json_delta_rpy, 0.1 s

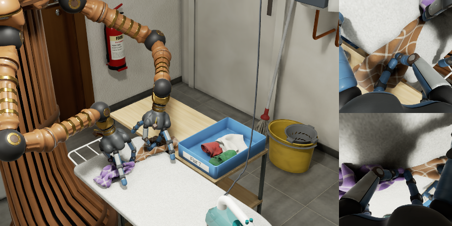R 485 -135 893, 25 14 -96, 85 44 29, 8, tips 0 -1 173, 146 0 157, 19 27 182, -146 0 157. L 547 18 895, -12 -23 -97, -46 -85 26, 0, tips 0 11 180, 139 0 161, 0 -6 175, -140 0 160. Base. Camera 1269 -1575 2124, -32 80 -52, 93 36 -2

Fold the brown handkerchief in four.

{"right": {"position": {"x": -1.0, "y": -2.1, "z": 0.3}, "grip": 0.00}, "left": {"grip": 0.04, "thumb": {"thumb_x": 0.0, "thumb_y": 5.8, "thumb_z": 1.4}}}
